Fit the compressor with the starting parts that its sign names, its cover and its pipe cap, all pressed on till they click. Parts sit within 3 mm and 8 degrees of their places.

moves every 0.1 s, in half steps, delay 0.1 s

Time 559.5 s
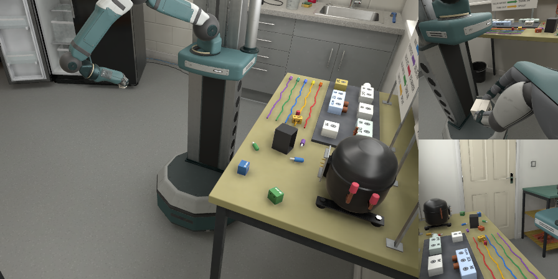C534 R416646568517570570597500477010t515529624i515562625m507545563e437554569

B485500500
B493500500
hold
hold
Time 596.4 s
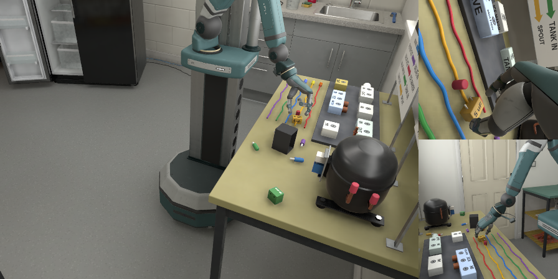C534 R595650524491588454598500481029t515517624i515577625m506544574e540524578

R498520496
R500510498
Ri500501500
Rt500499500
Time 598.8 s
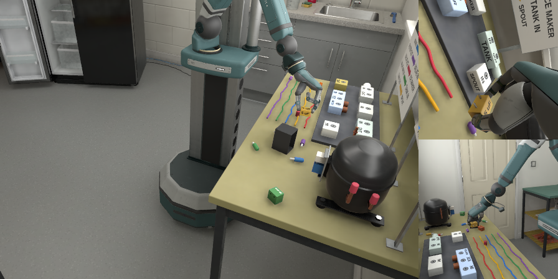C534 R596632503487589455596500472019t515523624i515570626m506544566e534521578

R497454397500514500500m500501497
R489464396500514500500
R477480395498514500500
R465498396498516500500
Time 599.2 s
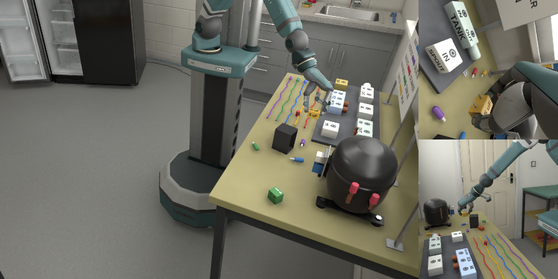C534 R594625481482589457592500462020t515523624i515570626m506545563e533525570

R453520400498516500500
R446536409498516500500
R441548419498516500500
R436556426498516500500
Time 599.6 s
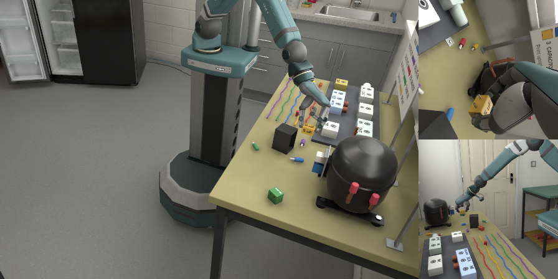C534 R583631462477589460587500451020t515523624i515570626m506545563e533533558

R437562433500514500500
R442562439500512500500
R453556451498510500500
R464548462498508500500
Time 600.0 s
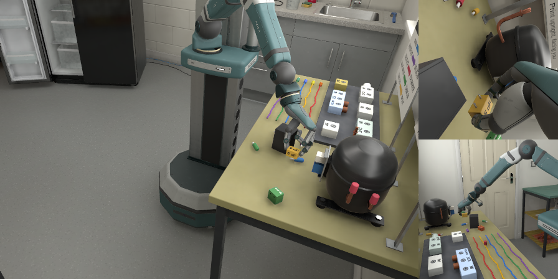C534 R571644449473589462582500443020t515523624i515570626m506545563e531543548

R476540477
R489534489
R494526497
R498518500
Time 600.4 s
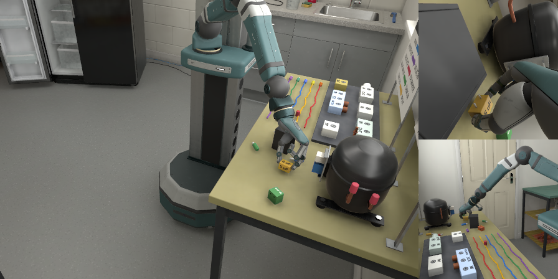C534 R568652446472588462581500441020t515523624i515570626m506545563e531549544

hold
hold
hold
R498500500507510495500t500509499i501490498
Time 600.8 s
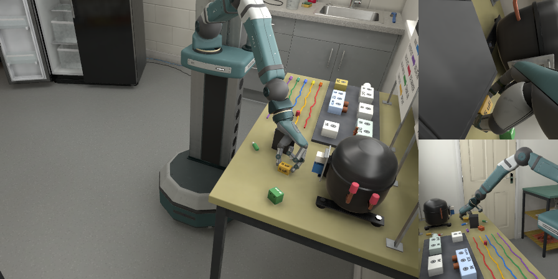C534 R568653446473588462581500441020t515522624i515570626m506545563e531549543

R498498498515518488500t500508499i501492498
R499498494520528482500t500507499i501493499
R497500494523534478500t501506499i501494499m500500501
R496500496521538476500i501495499m500500502
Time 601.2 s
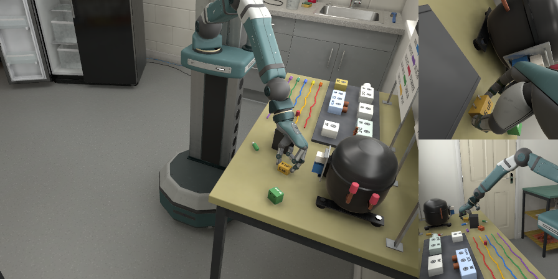C534 R568653446478595479568500427020t514522624i515570626m506545563e531551542

R496500496519538476500t501505499
R496500496517538476500i501495499m500500502
R496500496515540475500m500499502
R494500497513540473500t501505499
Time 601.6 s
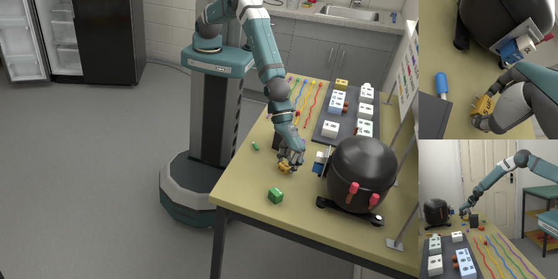C534 R568653445493600496544500410020t514522624i515570625m506544565e530552541

R494502499511540473500i500496499m500500502
R494502499509540473500t501504499m500500501
R494502499507540473500
R494502499503540470500m500500501
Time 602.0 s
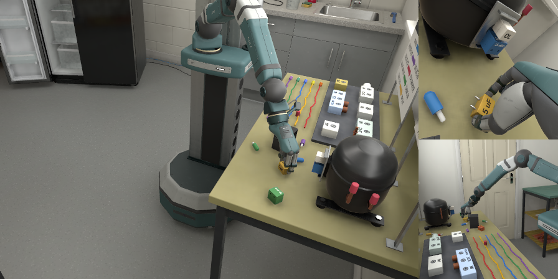C534 R568653445513599502516500401020t515522624i515570625m506544567e528552541

R494502501501540470500t501504500
R494504503500538468500
R494504503498536468500
R494504503496536465500
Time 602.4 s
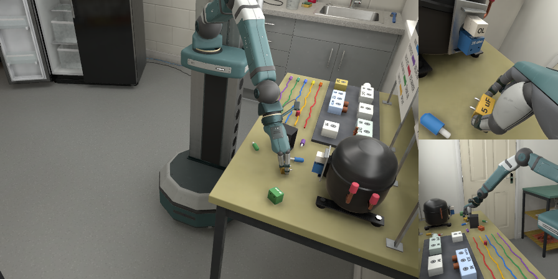C534 R567653446536593495487500401020t515522624i515570625m506544568e527550542

R494506503494534465500
R494506503490532463500
R493508505488530462500
R493508505484526462500
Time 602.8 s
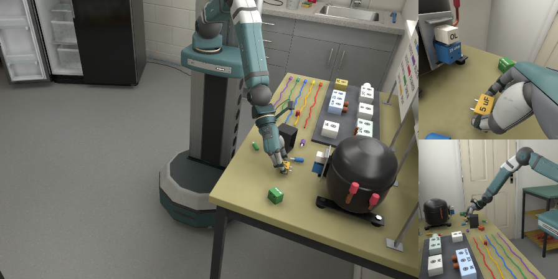C534 R567654446557579478464500407021t515522625i515570625m506544568e526549542

R495508506482522462500
R498508504485518468500
R498506502489512477500
R498504502493506487500
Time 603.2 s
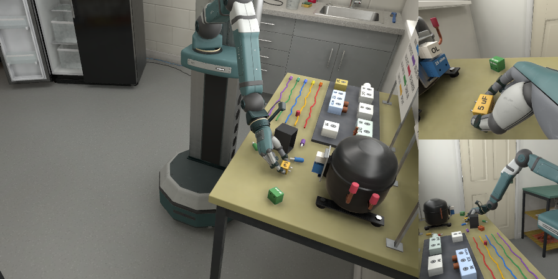C534 R567654446570561462452500412021t515522625i515570625m506544568e527552540

R500504502496502496500
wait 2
Rt500507499i501493499m500500501
R500500500t500516496i502485496
R500490500t501526492i503476492m500500499
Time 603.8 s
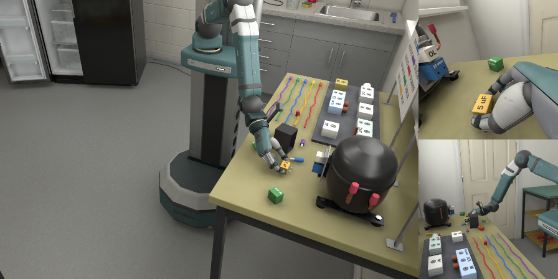C534 R567654446571559461451500413020t516522625i515570625m506544568e527553540

R500476498t502529490i504472490m500500497
R501458492
R500446484m500500497
R502444468t502528491i504472490m500501497
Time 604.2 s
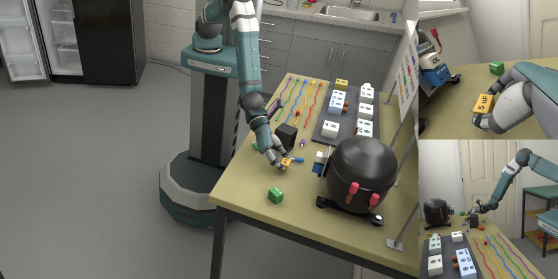C534 R567648445570559461451500413018t515524624i515569625m506544566e526548542

R509452453498500500500
R523470456498498500500
R534486468498496500500
R530496481
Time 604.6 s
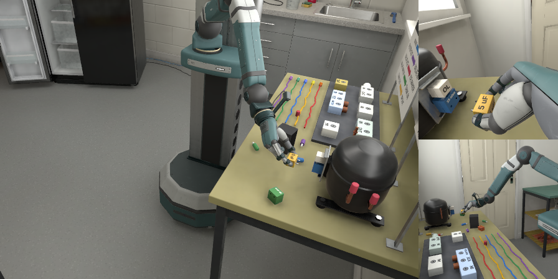C534 R570640436571559461452499412018t515524624i514569625m506545563e527549542

R519498490500498500500
R509500495
hold
hold
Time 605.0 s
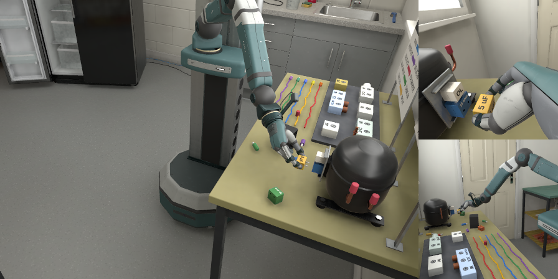C534 R574639434571559462453499412018t515524624i514569625m506545563e528551541

hold
hold
R504498498501496506500
R508496497503494510500
R511496495503496506500
